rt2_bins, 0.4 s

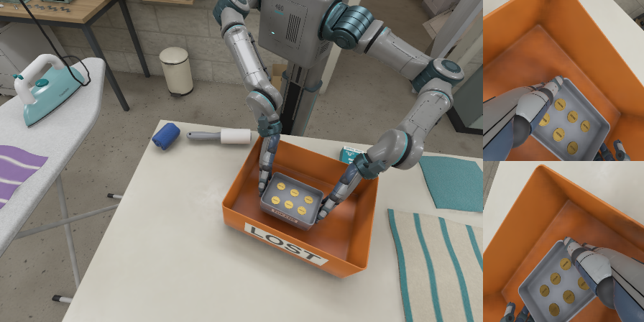R 549 363 99, -6 94 -33, 52 -25 -82, 26, tips 55 104 74, 27 139 93, 4 149 97, -18 141 93, -40 120 81. L 535 407 98, 41 -85 -34, -32 -48 82, 26, tips 55 -104 74, 27 -140 92, 4 -150 97, -17 -141 93, -40 -120 81. Camera 876 474 629, -43 -38 -82, -69 73 2

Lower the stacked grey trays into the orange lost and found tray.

0 128 128 126 127 127 130 227 128 128 128 129 130 126 128 129 128 129 127 129 128 128 128 128 128 126 128 128 128 226 128 128 128 128 127 127 128 128 129 128 129 129 128 128 128
